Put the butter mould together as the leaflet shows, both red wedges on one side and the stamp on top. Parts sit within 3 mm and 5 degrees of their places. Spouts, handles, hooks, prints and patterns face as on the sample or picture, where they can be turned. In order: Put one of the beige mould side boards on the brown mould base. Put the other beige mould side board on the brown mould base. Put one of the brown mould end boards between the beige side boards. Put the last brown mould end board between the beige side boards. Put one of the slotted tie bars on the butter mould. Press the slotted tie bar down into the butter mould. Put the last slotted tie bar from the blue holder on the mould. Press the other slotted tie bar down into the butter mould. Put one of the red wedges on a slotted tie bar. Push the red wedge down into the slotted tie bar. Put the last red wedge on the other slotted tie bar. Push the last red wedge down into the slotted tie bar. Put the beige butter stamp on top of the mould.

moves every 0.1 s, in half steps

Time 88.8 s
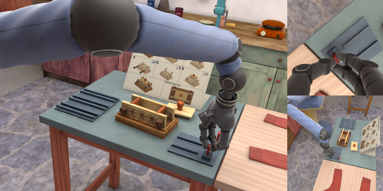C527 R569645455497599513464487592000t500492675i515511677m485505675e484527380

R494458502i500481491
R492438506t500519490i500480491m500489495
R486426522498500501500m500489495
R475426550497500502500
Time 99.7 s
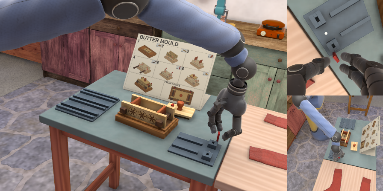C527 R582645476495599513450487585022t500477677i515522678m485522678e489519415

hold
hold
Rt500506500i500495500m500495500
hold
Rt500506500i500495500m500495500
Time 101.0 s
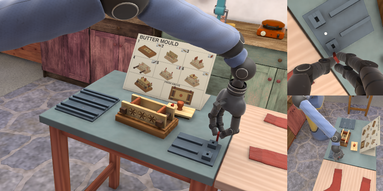C527 R582645476495599513450487585000t500490677i515512679m485509678e489519415

Rt500512494i500490495m500493496
Rt500510495
R497490500t500515493i500485494m500491496
R497478500t500520489i500480491m500487494
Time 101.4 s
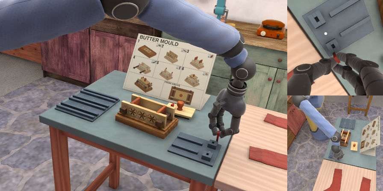C527 R582645476495599513450487585000t500493676i515512678m485506676e489519415

R496456501
R493434500t500520489i500479491m500487494
R480420510m500488494
R460414526498502501500
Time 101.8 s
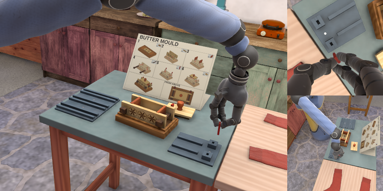C527 R581633477495599513450486585000t500494675i515512678m485503675e486512414

R439426542497504502500i500479490
R425444554497506502500
R419466558497506502500
R414480562495504504500
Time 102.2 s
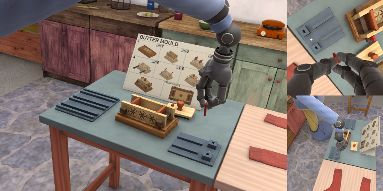C527 R567621488495599511453488588000t500494675i515511678m485503675e481503413

R411486564497504502500e493484517
R411488564497504502500e493486517
R411486561498504504500e497492517
R410488563498504504500e498494518
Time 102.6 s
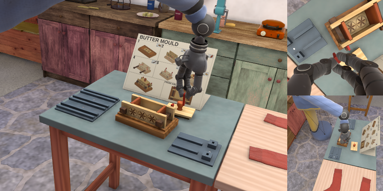C527 R548619502494599508456490589000t500494675i515511678m485503675e478498415

R411488561498504504500
R411488564498506504500
R412486563
R411488561498504501500
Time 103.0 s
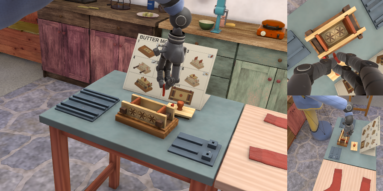C527 R530617516493600507459491591000t500494675i515511678m485503675e477496419

R413492560498504501500
R416500561498506504500
R425510554
R442524539500502503500
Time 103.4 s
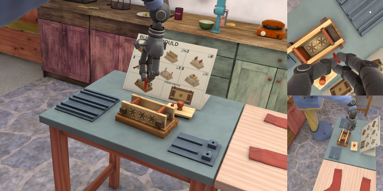C527 R513618528492600505463493593000t500494675i515511678m485503675e476495426

R462530525498502501500
R481526511
R492516503
R496506498
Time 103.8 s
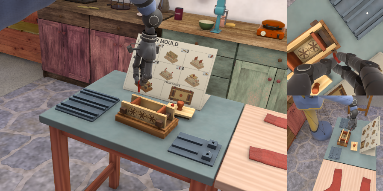C527 R508624532492600504464494593000t500494675i515511678m485503675e478497430

hold
hold
Ri500478489
R496500498504506502500
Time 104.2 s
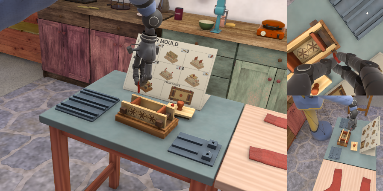C527 R508624532492600504464493593000t500494675i515511678m485503675e478497430

R498510494507514507500e519530474
R497518490507514507500
R495520489
R493518493
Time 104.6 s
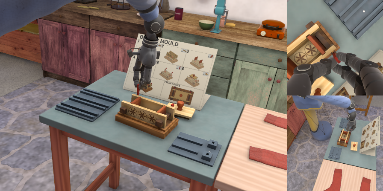C527 R507628531488599509471488595000t500494675i515511678m485503675e481502424

R495516496500502500500
R496510498
R498506497500500500500
R498502497
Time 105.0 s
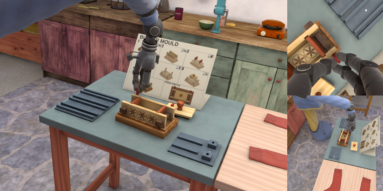C527 R507631530488599509472488595000t500494675i515511678m485503675e482504424

R496502498
R497504500
R497506500
R499506498
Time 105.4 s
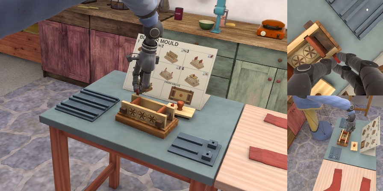C527 R507633530488599509472488595000t500494675i515511678m485503675e482504424

Rt500519490
hold
hold
R497498500500488500500t500510495i500488495m500494497
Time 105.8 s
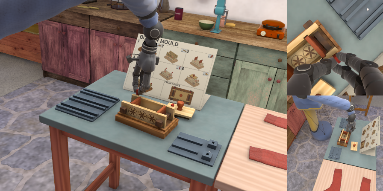C527 R507633530488599509471488595000t500494675i515511678m485503675e482505424

R497496500500478500500t500501500i500499500m500499500
R497496500500482500500t500499500i500501500m500502500
R497496500500490500500t500497500i500502500m500503500
R497494500t500496499i500503499m500504499
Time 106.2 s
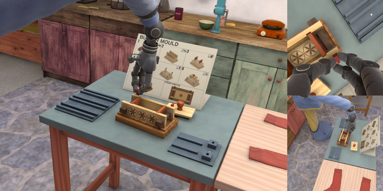C527 R507633530487599507461488591000t500492676i515514678m485506676e481503426

R497492500t500490500i500507500m500509501
R496482498t500479500i500517499m500518502
R496474498500502500500t500482501i500514500m500519502
R496468498499512498500i500508500
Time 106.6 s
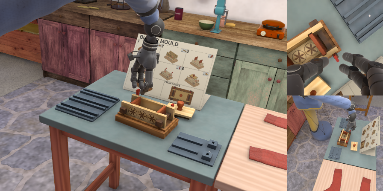C527 R507630530487599507462488592031t500472676i515528678m485523677e481502426

R496468495493524497500m500508501
R497474490490540497500
R497486482488552497500
R498494480486560495500
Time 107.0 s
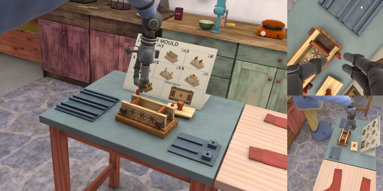C527 R507626528491600504492496600036t500470676i515528678m485528678e480501425

R498494480486560495500
R496494481488558494500
R495496479488556494500
R496498481491548494500
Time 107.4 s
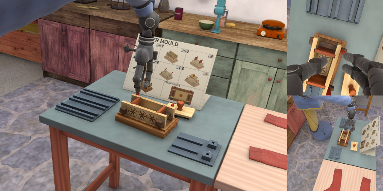C527 R507626523495600498534503594036t500470676i515528678m485528678e481502424

R498498487493538493500
R497496490495526496500
R495496494496518498500
R498496497
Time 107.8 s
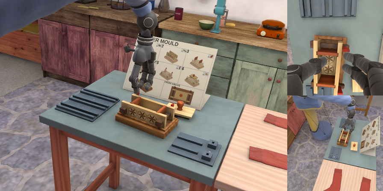C527 R507626522497600495551505586036t500470676i515528678m485528678e481502424

hold
hold
hold
R489500498
R482502498
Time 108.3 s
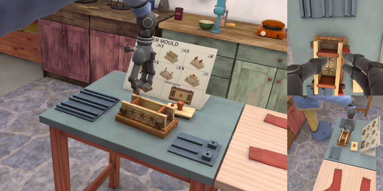C527 R506626522497600495550505586036t500470676i515528678m485528678e481502425

R483504500
R490504503
R494506502
R496506498
